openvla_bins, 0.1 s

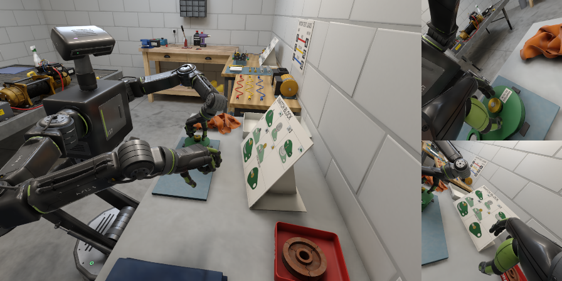R -19 91 628, 35 65 68, 71 -65 25, 70, tips 15 5 125, 24 89 125, 6 89 125, -10 40 66, -21 39 59. L -63 -20 1042, -2 87 50, 84 29 -46, 50, tips 15 -14 124, 24 -79 125, 7 -79 125, -10 -41 63, -22 -39 57. Base. Camera 575, 2 -87 -50

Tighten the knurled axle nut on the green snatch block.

128 128 128 128 128 128 186 128 128 128 128 128 128 128 128 128 128 128 128 128 128 128 128 119 124 128 127 128 144 128 131 128 128 125 128 128 125 128 128 128 128 128 128 129 128 128 128
